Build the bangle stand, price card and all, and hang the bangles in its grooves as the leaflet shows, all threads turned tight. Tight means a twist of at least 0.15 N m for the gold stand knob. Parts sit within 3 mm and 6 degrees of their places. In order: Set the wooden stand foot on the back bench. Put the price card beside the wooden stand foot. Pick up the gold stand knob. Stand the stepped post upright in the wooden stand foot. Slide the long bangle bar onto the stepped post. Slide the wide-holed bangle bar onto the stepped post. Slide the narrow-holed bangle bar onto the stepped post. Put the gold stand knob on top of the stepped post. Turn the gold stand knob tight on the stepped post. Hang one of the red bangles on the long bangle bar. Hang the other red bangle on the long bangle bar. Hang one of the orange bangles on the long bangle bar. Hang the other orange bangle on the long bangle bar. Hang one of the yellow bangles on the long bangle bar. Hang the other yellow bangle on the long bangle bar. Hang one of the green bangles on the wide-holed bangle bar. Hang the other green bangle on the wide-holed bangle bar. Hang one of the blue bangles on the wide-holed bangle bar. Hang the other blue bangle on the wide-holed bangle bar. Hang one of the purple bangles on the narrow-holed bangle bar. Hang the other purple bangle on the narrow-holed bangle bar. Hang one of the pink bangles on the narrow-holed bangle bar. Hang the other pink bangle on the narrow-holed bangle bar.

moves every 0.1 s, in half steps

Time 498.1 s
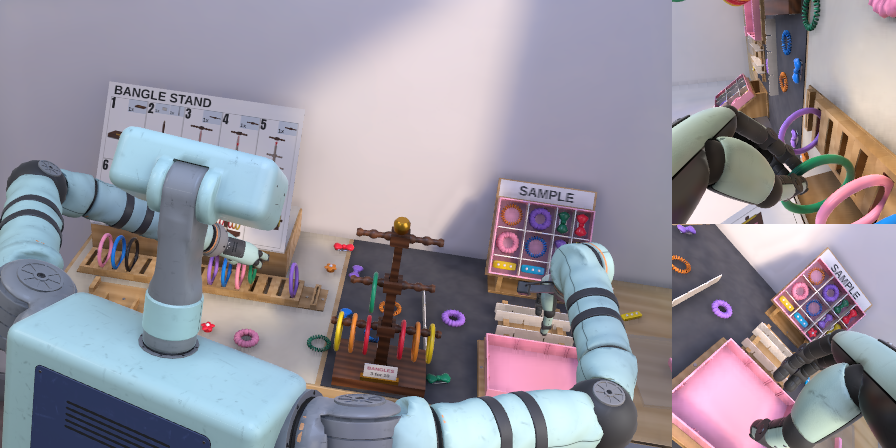C532 R610716530500600500515500599038t512514604i518565606m503565605e597677434 L482743597518571568402505520004t513469605i518453605m503452605e398674540

L492456450
L492458440
L490464443
L493478465
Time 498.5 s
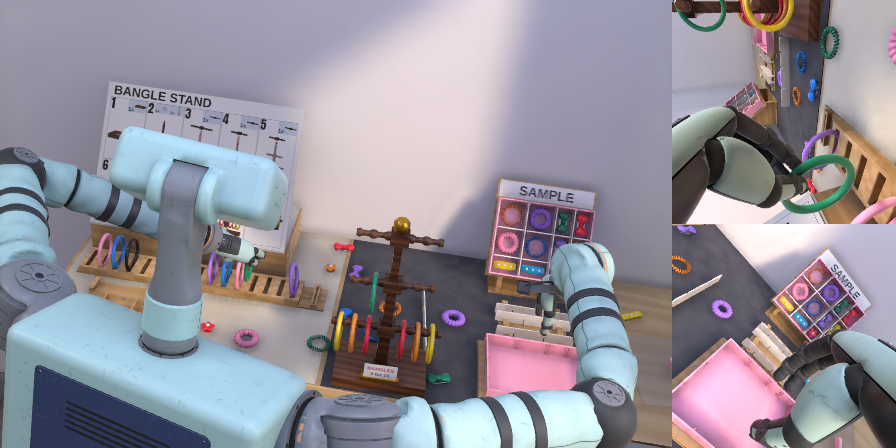C532 R610716530500600500515500599038t512514604i518565606m503565605e597677434 L480735586518571568402505520004t513469605i518453605m503452605e390668537

L499492488500500500500
hold
L500498498
L502496491
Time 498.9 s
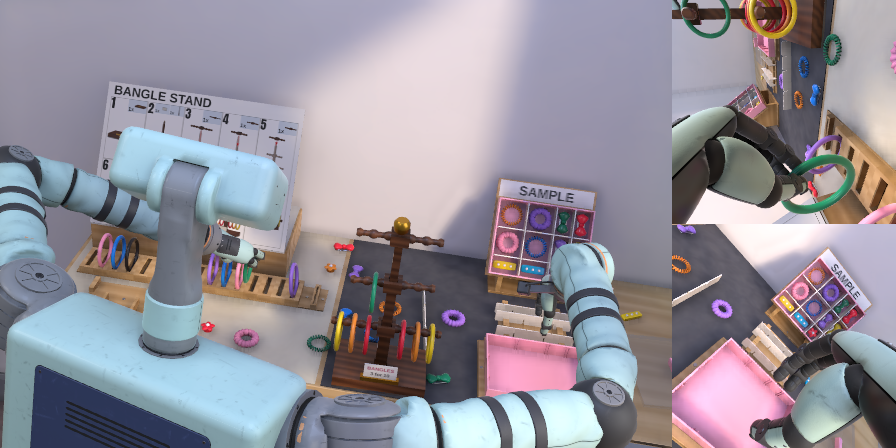C532 R610716531500600500515500599038t512514604i518565606m503565605e597677434 L480734584518571568402505520004t513469605i518453605m503452605e389668537

L523492459504500499500
L547488425505498497500e516520508
L557488412505498497500e528522512
L558486410506500499500
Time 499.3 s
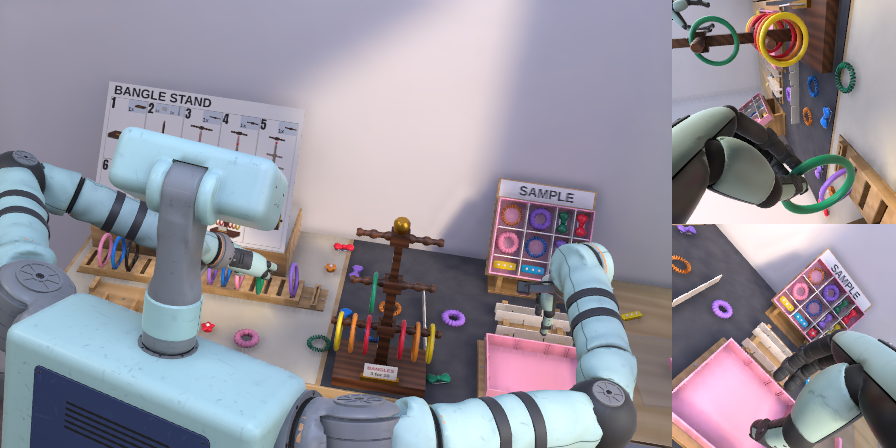C532 R609716530500600500515500599038t512514604i518565606m503565605e597677434 L488733571518568571402506519004t513469605i518453605m503452605e392671538

L558488410506500499500
L558488410506498499500
L559486412508498498500
L558488410507500496500e576526514
